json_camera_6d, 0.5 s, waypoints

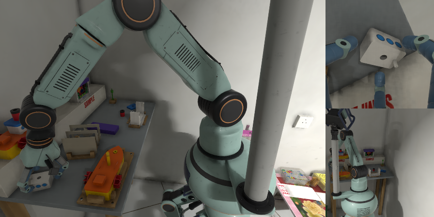R -388 217 530, -31 84 46, -89 -9 -44, 70, tips 0 -43 146, 37 22 147, -37 22 146. Base. Camera 495, 5 -89 -46
{"arm": {"position": [-0.388, 0.217, 0.530], "rotation": [0.324, 0.542, -0.776, -0.895, -0.091, -0.437], "gripper": 0.070, "thumb": [0.000, -0.043, 0.146], "index": [0.037, 0.022, 0.147], "middle": [-0.037, 0.022, 0.146]}, "base": [0.000, 0.000, 0.000]}

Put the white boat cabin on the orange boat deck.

{"arm": {"position": [-0.392, 0.229, 0.537], "rotation": [0.324, 0.543, -0.775, -0.894, -0.093, -0.439], "gripper": 0.070, "thumb": [0.000, -0.043, 0.146], "index": [0.037, 0.022, 0.146], "middle": [-0.037, 0.022, 0.146]}, "base": [0.000, 0.000, 0.000]}
